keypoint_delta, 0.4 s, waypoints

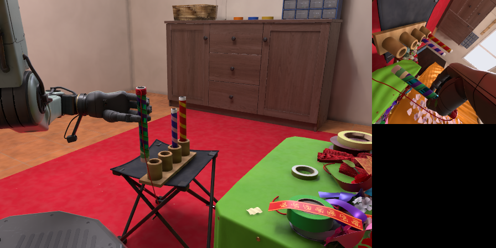R -126 246 824, 82 3 -58, 58 2 82, 18, tips 20 35 149, 27 73 150, 5 73 149, -16 71 145. Camera 765, 0 31 95, 100 0 0

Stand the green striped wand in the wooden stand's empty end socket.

R504506525510498513493498490t500529490i499480492m500494498r500497499
